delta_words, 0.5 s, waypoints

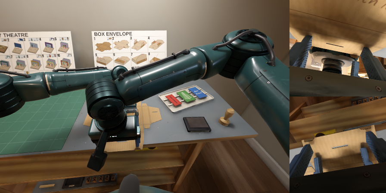R -78 341 194, -2 99 14, -100 -1 -10, 98. L -78 355 240, 7 76 -64, 99 0 11, 90. Base. Head -6 38. Camera 372, 0 62 79, 100 0 0

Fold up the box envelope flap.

R left 2 down 2 away 23 tipaway 1 close 18 L right 2 up 6 near 3 tipaway 0 open 1 B500500500
